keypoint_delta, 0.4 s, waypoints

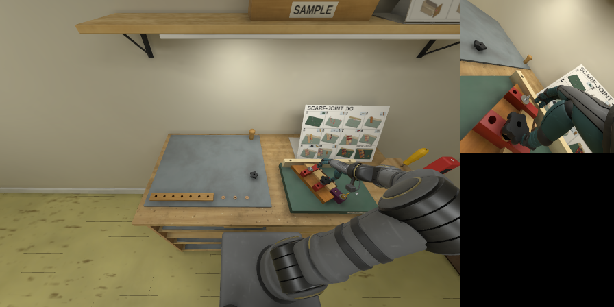R 424 570 386, -7 98 17, -34 -19 92, 59, tips 9 6 104, 20 78 105, 5 78 106. Base. Head 0 49. Camera 1544, 0 75 66, 100 0 0

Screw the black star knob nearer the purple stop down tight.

R477502488511499476503507492t503491500i500500500m500501500 B500500500
